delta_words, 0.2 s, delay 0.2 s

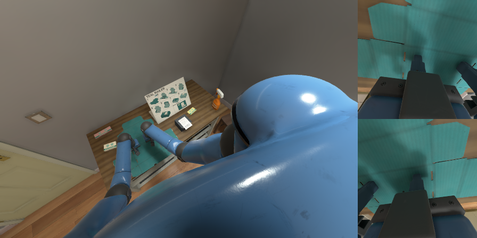R -215 893 371, -3 100 -2, 83 3 56, 0. L -323 892 297, 3 100 2, 83 -4 56, 0. Base. Camera 908, 0 84 55, 100 0 0

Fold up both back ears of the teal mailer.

R left 17 down 3 away 10 tipaway 0 L left 18 down 4 away 9 tipaway 0 B500500500
